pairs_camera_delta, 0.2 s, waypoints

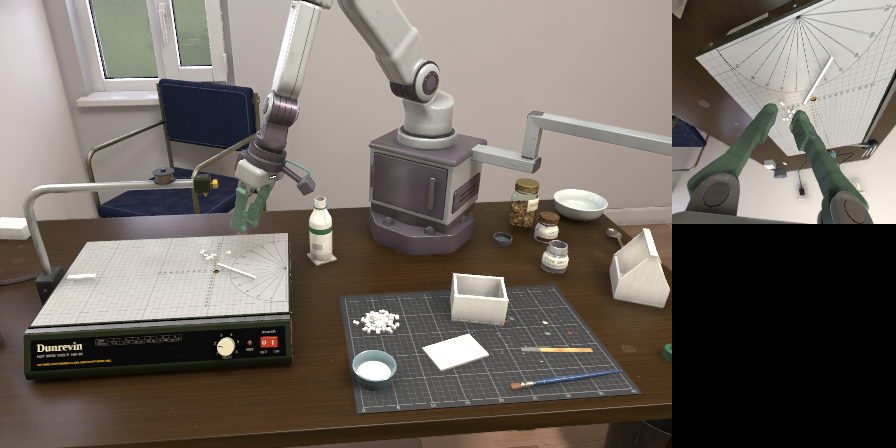R -163 -6 933, -34 82 46, -46 28 -84, 19. Camera 1330, 0 -88 -47

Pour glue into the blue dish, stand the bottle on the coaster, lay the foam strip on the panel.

position x=-3 y=+16 z=-37 rotation rx=+6.4 ry=+0.7 rz=+3.9
